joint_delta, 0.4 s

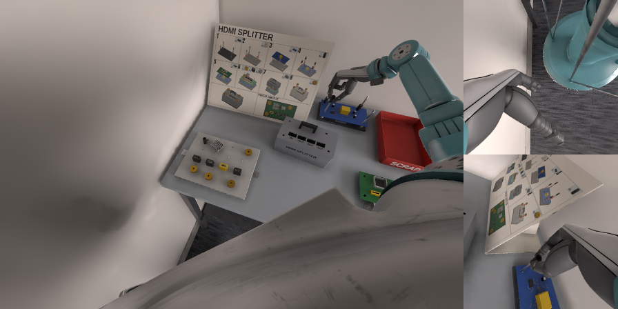R joints 18 60 8 60 81 -67 -37, 442 -610 961, 0 15 -99, 100 8 1, 1, tips 15 35 124, 16 58 125, 6 44 63. L joints -34 10 -6 80 9 -49 3, -22 257 596, -71 0 -70, -70 3 71, 96, tips 15 12 123, 21 -106 124, 4 -106 125. Torso joints 387. Base. Head -26 57. Camera 106 -30 1430, 49 -23 -84, -43 -90 0

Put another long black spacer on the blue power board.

R501494498495498505494499t502510497i502490497m500500500 B500500500 E501500
